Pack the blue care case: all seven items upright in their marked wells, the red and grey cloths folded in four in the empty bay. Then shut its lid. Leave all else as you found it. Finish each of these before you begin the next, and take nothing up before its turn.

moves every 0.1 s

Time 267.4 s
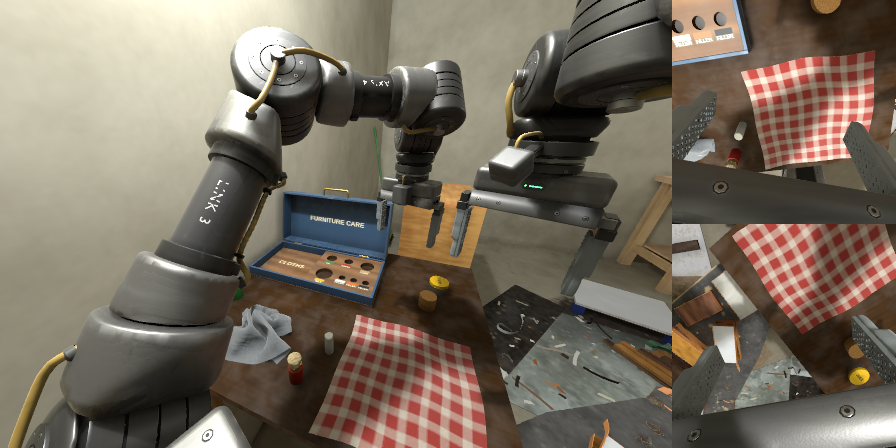C524 R558542312500600500427500568110e557479237 L541556364500600500573500432110e484488333 E543524

hold
E497510
E491536
E483569
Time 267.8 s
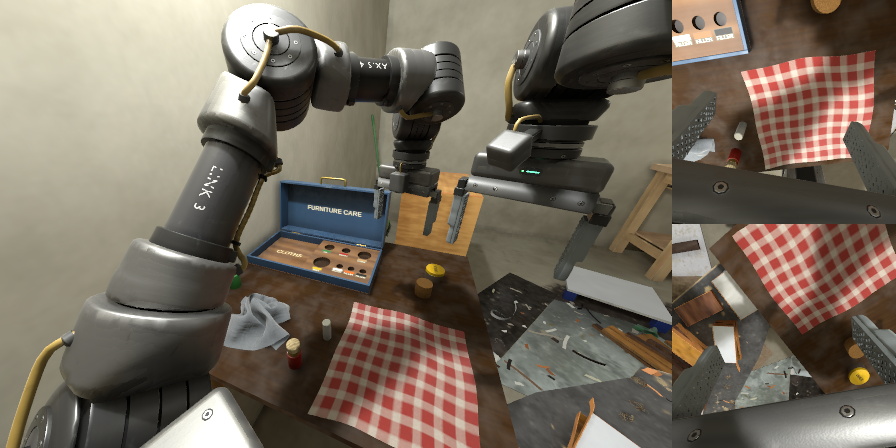C529 R556540314500600500426500567110e556477238 L538554365500600500574500433110e482486333 E542528

E476595
E474602
E477587
E485557
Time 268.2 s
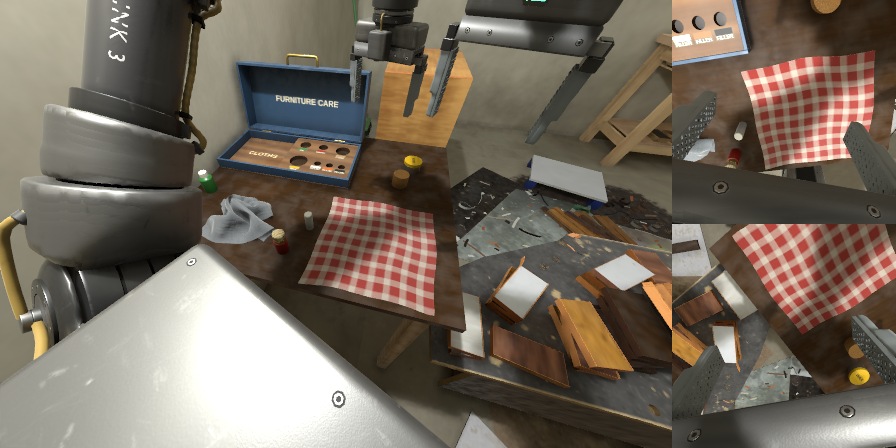C552 R547532324500600500419500559110e555469249 L523546373500600500581500441110e471478335 E536551

hold
hold
hold
hold
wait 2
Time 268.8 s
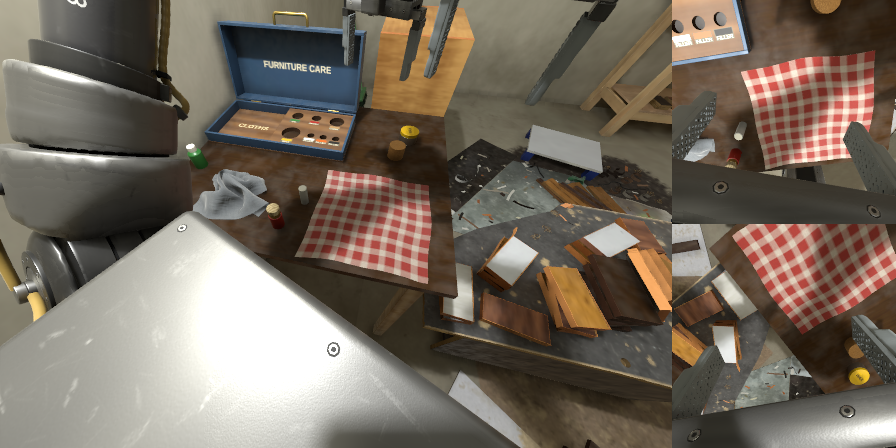C556 R545531326500600500418500557110e555468250 L521545374500600500582500443110e469477335 E535555

R502500498500502500500 L500499497500501500500
R505500496500504500493 L501498494
R509499493500507500500 L502497489500503500500
R513499491500510500487 L503496484500504500500
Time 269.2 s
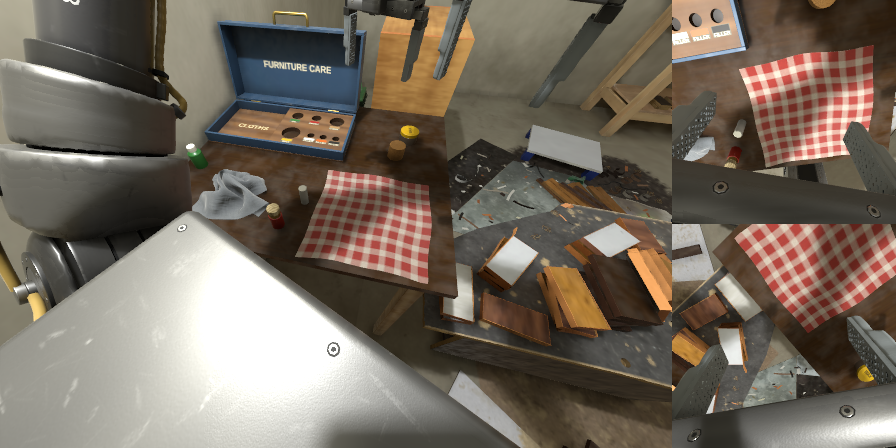C556 R548531324500600500422500563097e556467249 L521544371500600500580500441110e468477335 E535555

R519500487500514500500 L504495477500506500500e493491491
R523500484500517500492 L504494472500507500500e492488486
R525500482500519500500 L505493470500507500500e492488486
R525500482500519500492 L505493469500507500500
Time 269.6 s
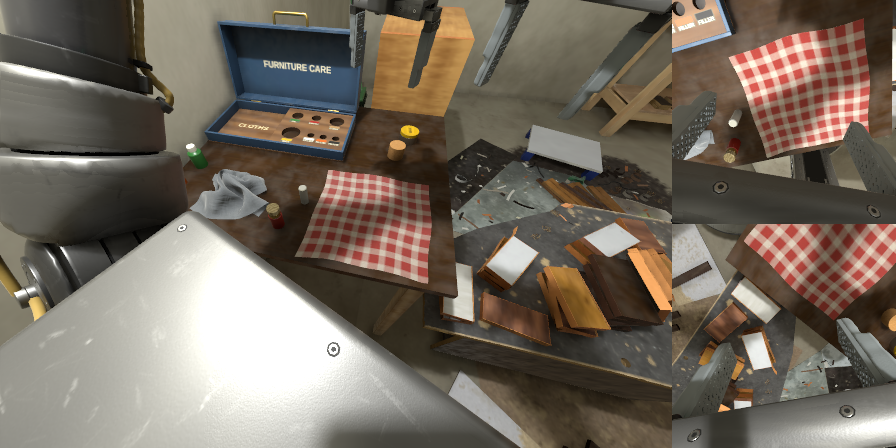C556 R557531318500600500439500579080e562464245 L523541361500600500575500434110e465473330 E535555

R525500482500519500500 L505493470500508500500
R525500482500519500492 L504493470499508500500
R525500482500519499500 L505493470499508500500
R525499482500519499492 L505493470500507500500
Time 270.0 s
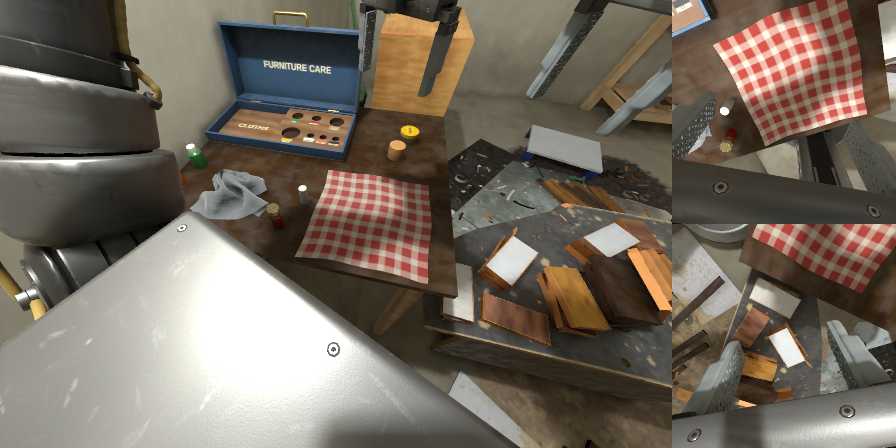C556 R566531311500600500461500592064e570462238 L525539349500600500567500426110e463470327 E535555

R525499483500519500500e521499490 L505493470500508500500
R524500483500519500495e525501492 L504493471500507500500
R521501486500516500500e523503494 L505494474499507500500
R517500488499513500500e518503496 L504495479499505500500
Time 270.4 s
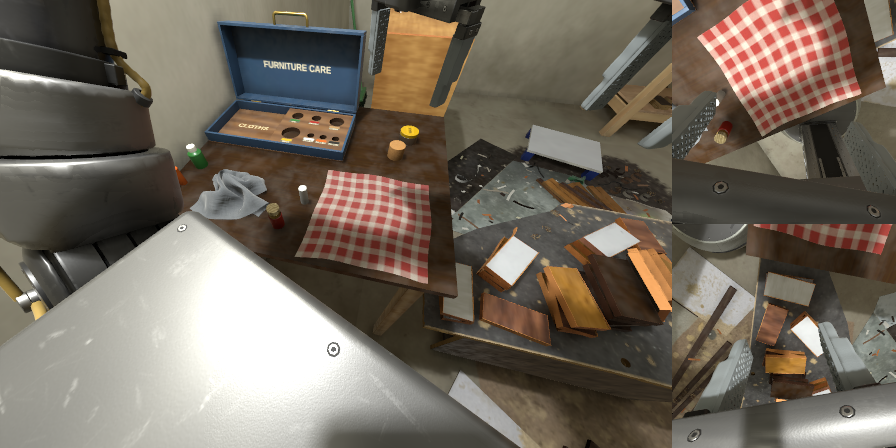C556 R575531305500600500484499599058e579462234 L527536338500600500560500420110e462468324 E535555

R512500492499509500500e513503498 L502497486500504500500
R507499495500505499500e508502499 L501498492500502500500
R503500498500503499500e504501500
R501500499500501500497 L500499499
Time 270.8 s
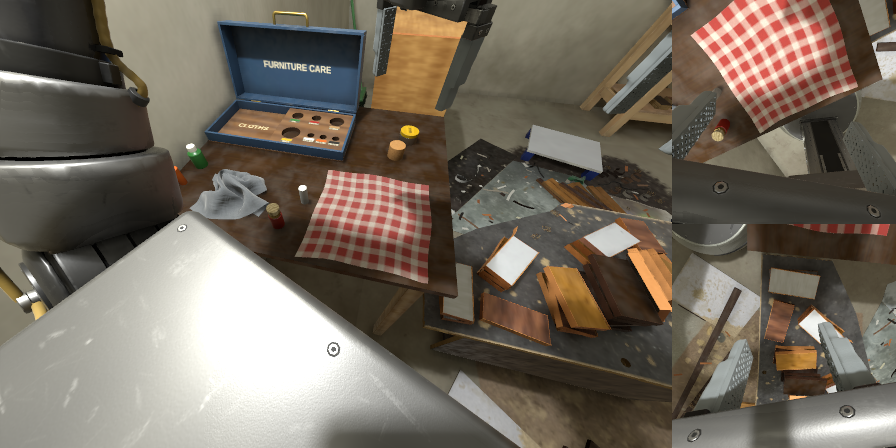C556 R578531303500600500491500600058e583463234 L527536335500600500558500418110e463467322 E535555

hold
R500500500500500500497
hold
hold
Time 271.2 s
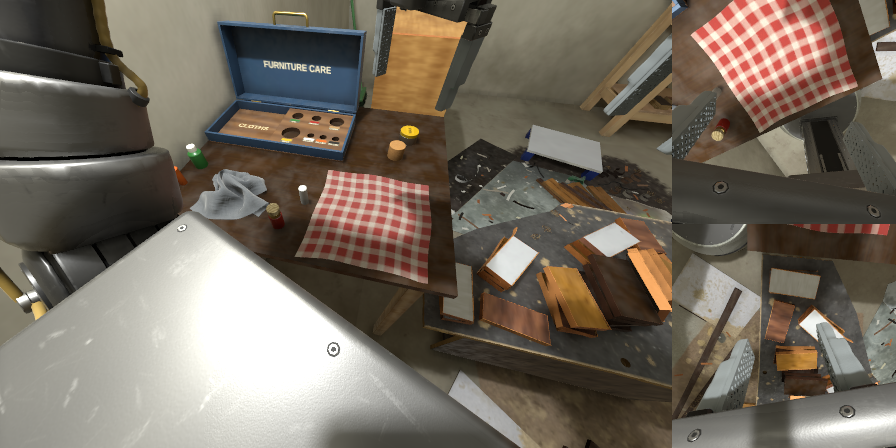C556 R578531303500600500492500600055e583463234 L527536335500600500558500418110e462467322 E535555

hold
R500498500 L500499500
R500494500e499494500 L500494500e500493499
R499487500e500487500 L500487500e500486499
R499480500e500480500 L500480499e500479499
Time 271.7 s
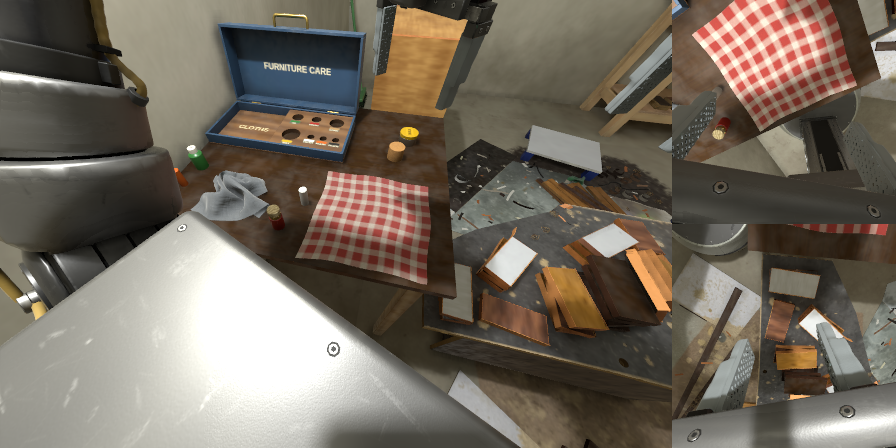C556 R578531303500600500492500600055e582463234 L527535335500600500558500418110e462467322 E535555

R500474499e498477500 L500475499e500476498
R500471500e495475499 L500471500e501474496
R500474500e497476500 L500473500e500476498
R500477500e499477500 L500476500e500477499
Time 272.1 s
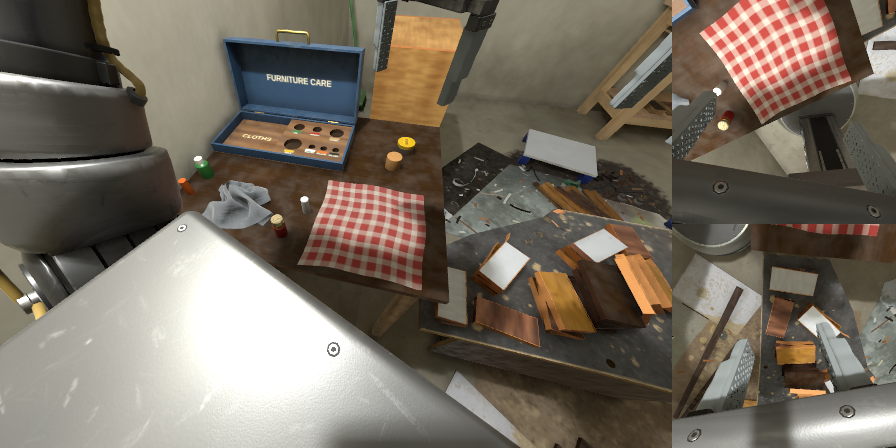C556 R578529303500600500492500600055e581462234 L527534335500600500558500418110e463466321 E535555

R500478500e500478500 L500478500e500477500
R500478500e500478500 L500478500e500478500
R500478500e501478500 L500479500e500478501
R500477499e500477500 L500477500e500477500
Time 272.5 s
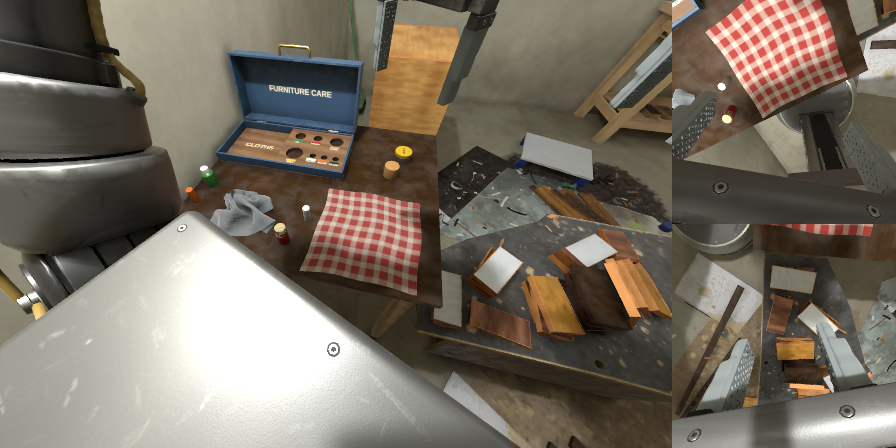C556 R578529303500600500492500600055e581462234 L527534335500600500558500418110e463466321 E535555

R500478500e501477500 L500477500e500477501
R500478500e501477500 L500477499e500477501
R500478500e501477501 L500478499e500477501
R500476500e500477500 L500477500e500477500
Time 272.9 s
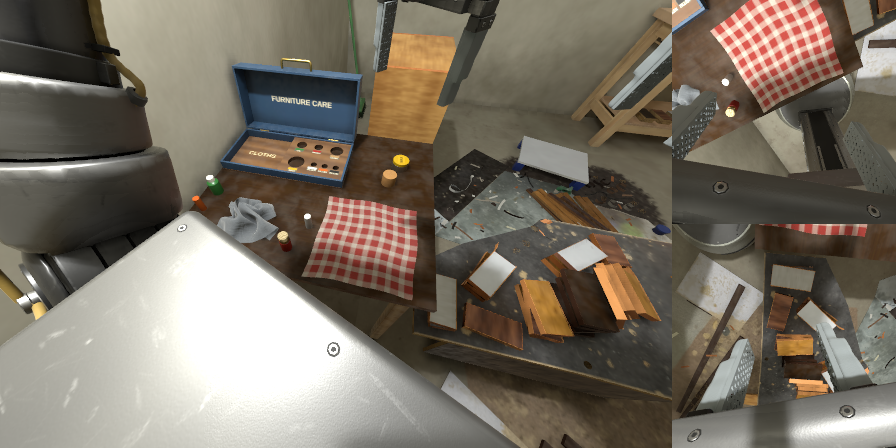C556 R578530303500600500492500600055e581463234 L527534335500600500558500418110e463466321 E535555

R500478500e501478500 L500478500e500478501
R500484499e505480501 L500484500e499480504
R500491499e505487501 L500491500e499487504
R500497500
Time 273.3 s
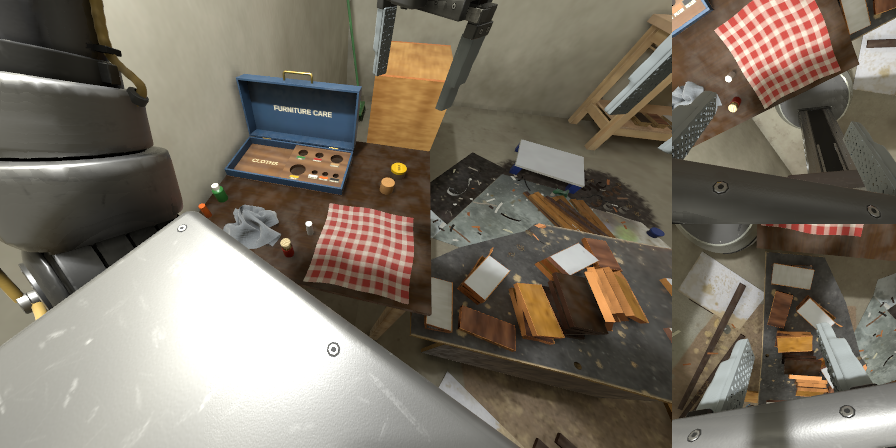C556 R578531303500600500491500600055e583463234 L527536335500600500558500418110e462467322 E535555

hold
hold
hold
hold
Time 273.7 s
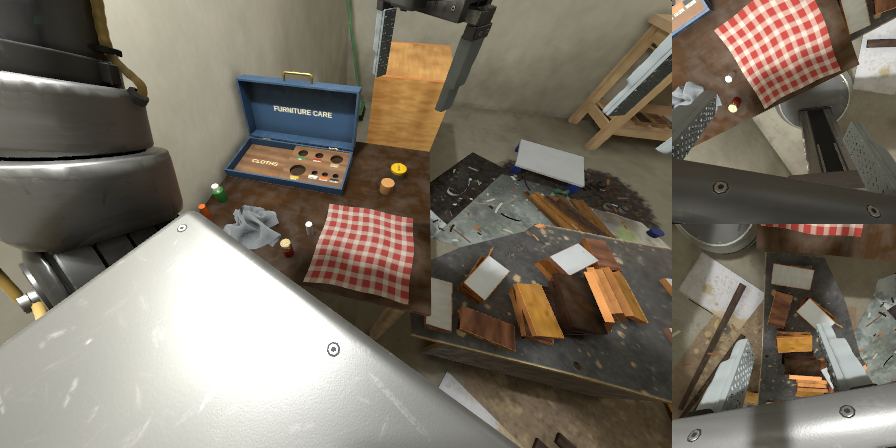C556 R578531303500600500491500600055e583463234 L527536335500600500558500418110e462467322 E535555

B500500502
B500500508
B500500517
B500500526
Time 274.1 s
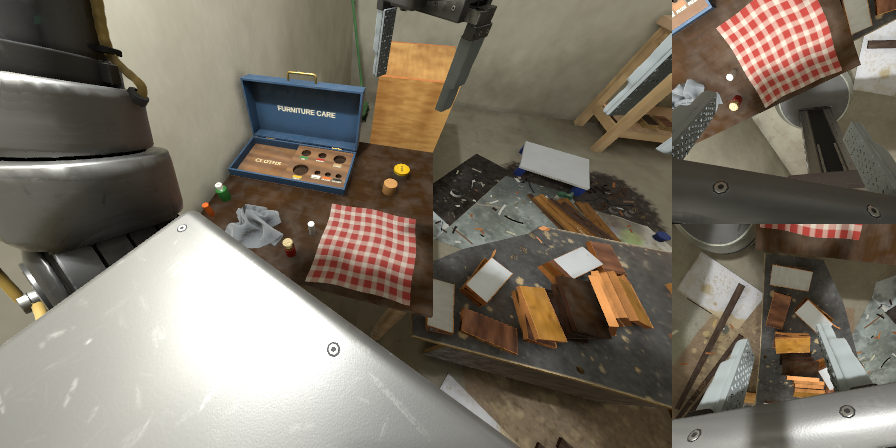C556 R578531303500600500492500600055e583463234 L527536335500600500558500418110e462467322 E535555

R498499501 L498500501 B500500534
B500500542
L498500500 B500500549
B500500556
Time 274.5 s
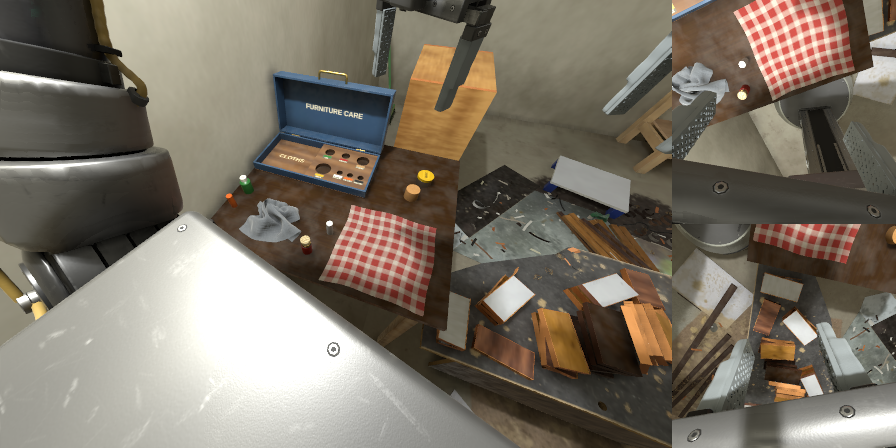C556 R578531303500600500492500600055e583463234 L527536335500600500558500418110e462467322 E535555

R499500500500499500500 L499499500 B500500561
B500500566
B500500571
L499500500 B500500575
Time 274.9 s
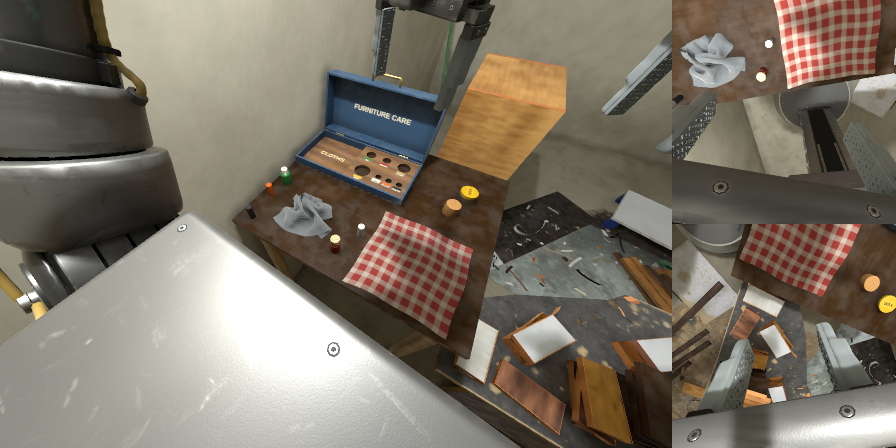C556 R578531303500600500491500600055e583463234 L527536335500600500558500418110e462467322 E535555

B500500579
B500500581
R499499500 B500500582
B500500582
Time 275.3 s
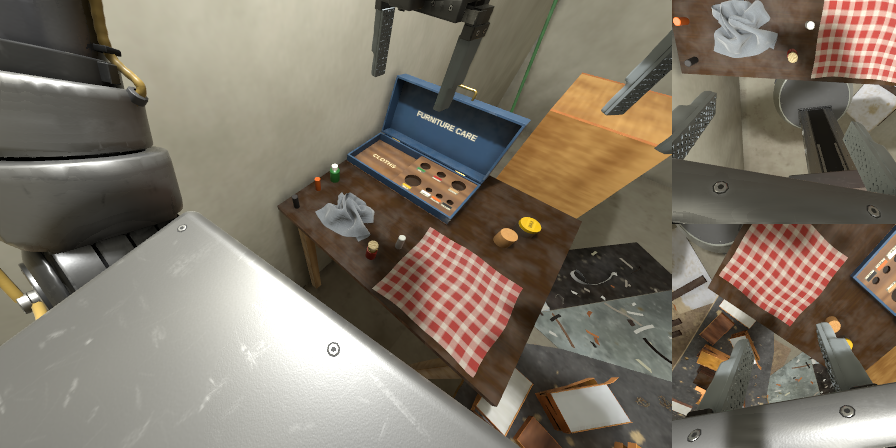C556 R578531303500600500491500600055e583463234 L527536335500600500558500418110e462467322 E535555

B500500582
R500500500 B500500582
R500500500 B500500579
B500500576
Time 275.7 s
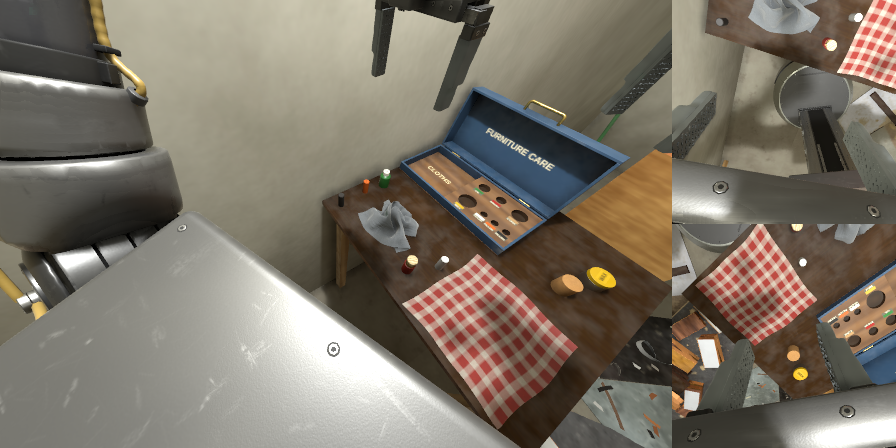C556 R578531303500600500491500600055e582463234 L527536335500600500558500418110e462467322 E535555

B500500572
B500500568
B500500562
B500500556
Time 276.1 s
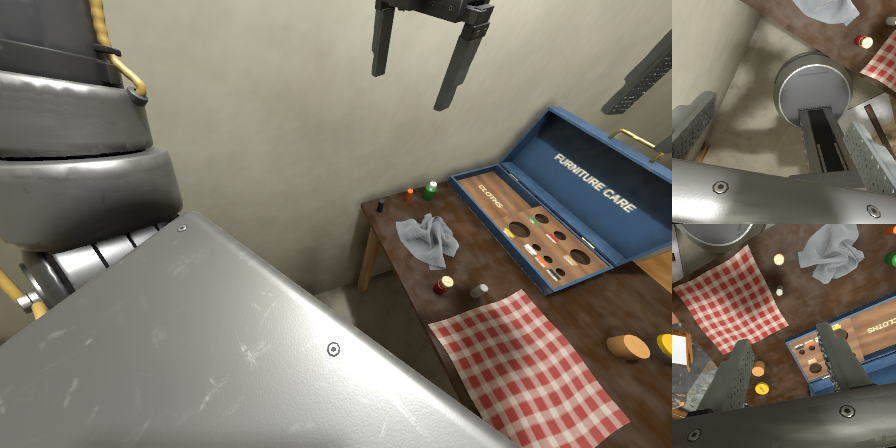C556 R578531303500600500491500600055e583463234 L527536335500600500558500418110e462467322 E535555

B500500550
R501500499 B500500542
B500500535
L501499499 B500500527
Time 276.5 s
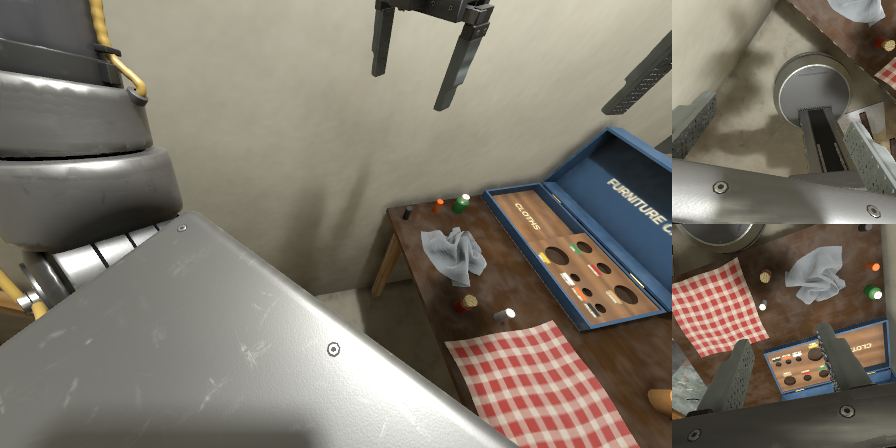C556 R578531303500600500491500600055e583463234 L527536335500600500558500418110e462467322 E535555

B500500519
R501500499 L501500499 B500500510
R501500498500501500500 L502500499
hold
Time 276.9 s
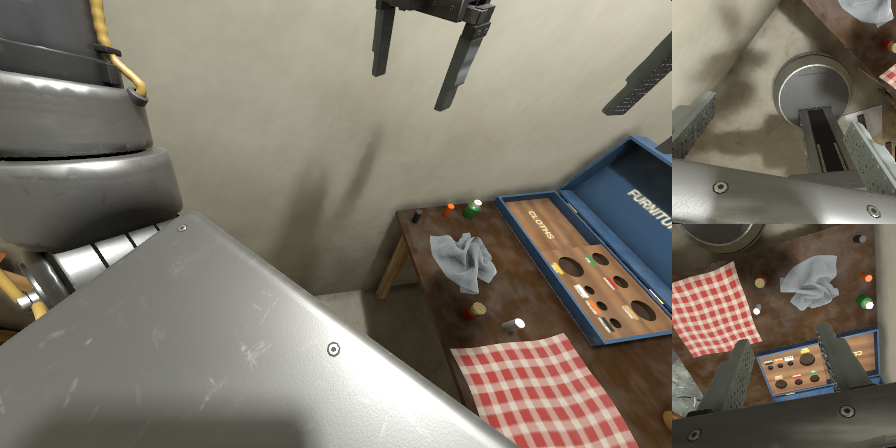C556 R578531303500600500491500600055e583463234 L527536335500600500558500418110e462467322 E535555

hold
hold
hold
R500504499500501501500
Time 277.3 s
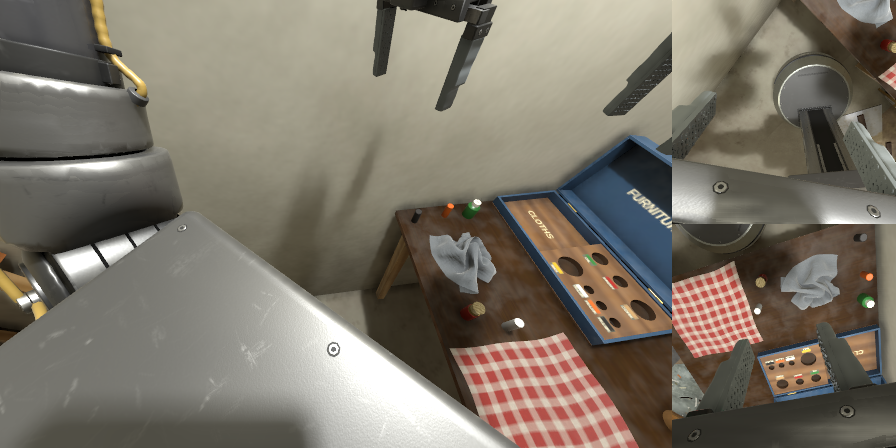C556 R578531303500600500491500600055e583463234 L527536335500600500558500418110e462467322 E535555

R500509498501503501500
R501518496501506503500
R501525495502509504500
R502536493503512506500
